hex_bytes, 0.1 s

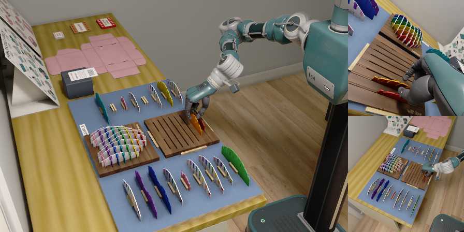R 68 873 1195, -14 99 -3, -95 -15 -27, 6, tips 15 32 124, 16 63 125, 7 42 70, -10 40 63, -22 40 57. Camera 947, 0 59 81, 100 1 0

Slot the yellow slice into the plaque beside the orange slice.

8017FE7E4800800800F7B8008008008008008008008008008008008007FD80180F
